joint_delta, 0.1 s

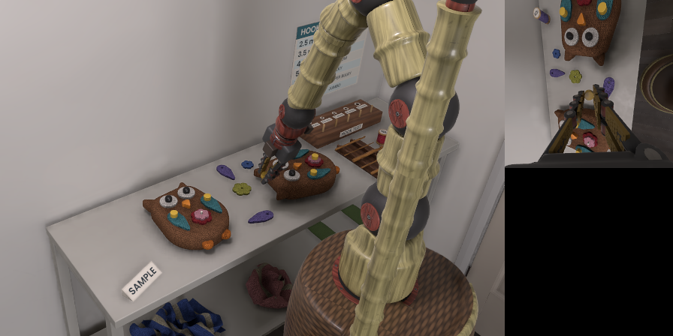R joints 26 0 37 120 14 0 -118, 461 -211 153, 35 -17 -92, -91 18 -38, 18. Torso joints 248. Base. Camera -203 863 1085, 45 -67 -59, -80 -59 7

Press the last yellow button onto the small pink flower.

R427548437509432538660482 T502 B500500500
